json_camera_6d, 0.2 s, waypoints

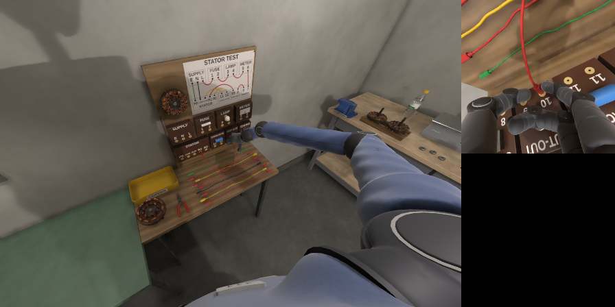R 11 -84 1197, -35 8 93, -93 -16 -33, 0, tips 0 -24 169, 15 15 178, -15 -25 119. Base. Head -20 45. Camera 930, 0 -70 -72
{"arm": {"position": [0.011, -0.084, 1.197], "rotation": [-0.124, 0.984, -0.129, -0.929, -0.160, -0.333], "gripper": 0.000, "thumb": [0.000, -0.024, 0.169], "index": [0.015, 0.015, 0.178], "middle": [-0.015, -0.025, 0.119]}, "base": [0.000, 0.000, 0.000], "head": [-0.342, 0.792]}

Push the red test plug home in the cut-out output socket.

{"arm": {"position": [0.014, -0.075, 1.199], "rotation": [-0.143, 0.983, -0.114, -0.927, -0.174, -0.333], "gripper": 0.000, "thumb": [0.000, -0.025, 0.169], "index": [0.015, 0.015, 0.178], "middle": [-0.015, -0.025, 0.120]}, "base": [0.000, 0.000, 0.000], "head": [-0.342, 0.792]}
